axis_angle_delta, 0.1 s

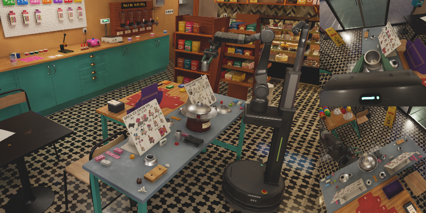R 514 126 558, 30 76 -58, 93 -37 0, 47. Base. Camera 262 2199 1093, 26 -87 -41, -96 -29 0

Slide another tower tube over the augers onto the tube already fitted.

position: 1.4 3.5 -0.3; rotation: 0.19 -0.41 0.89 0.8; gripper: 3.7
base: 0.0 0.0 0.0
